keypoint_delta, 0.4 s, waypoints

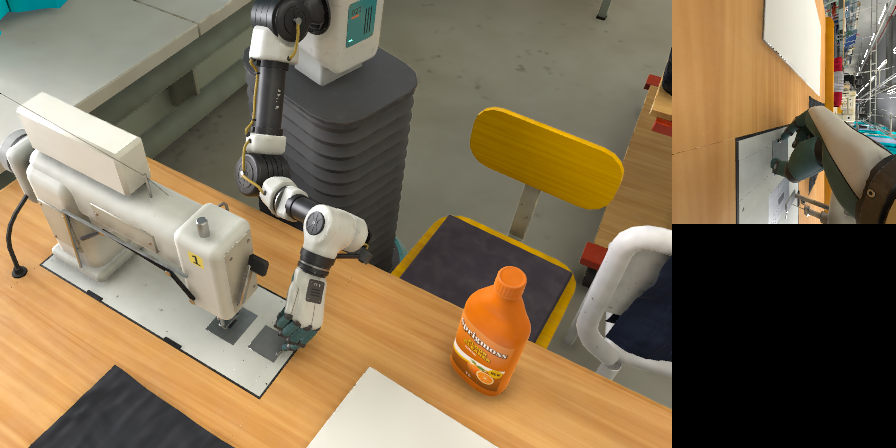R -77 1011 644, -57 82 -8, 20 5 -98, 20, tips 15 23 124, 15 72 126, 6 44 74, -10 40 66, -22 39 60. Camera 1029, 1 74 67, 100 -2 0

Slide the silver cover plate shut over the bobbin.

R517485499495497521501500487t500488500i500511499m500500500r500500500l500500500
